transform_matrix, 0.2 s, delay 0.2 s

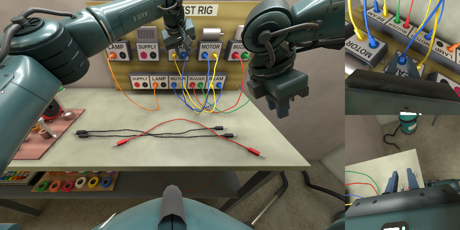R 356 -273 152, 0 -58 -82, -100 1 -1, 24. L 665 -48 212, 57 -28 -77, 0 94 -34, 24. Base. Head 0 40. Camera 114 0 335, 77 0 -64, 0 -100 0
right matrix: -0.008 -1.000 0.001 0.356 -0.816 0.006 -0.578 -0.273 0.578 -0.005 -0.816 0.152; gripper: 0.024
left matrix: -0.820 -0.002 0.572 0.665 -0.197 0.940 -0.279 -0.048 -0.537 -0.342 -0.771 0.212; gripper: 0.024
base: 0.000 0.000 0.000
head: -0.001 0.698

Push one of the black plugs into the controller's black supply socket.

left matrix: -0.818 -0.001 0.575 0.660 -0.197 0.940 -0.279 -0.045 -0.540 -0.342 -0.769 0.219
head: -0.003 0.697
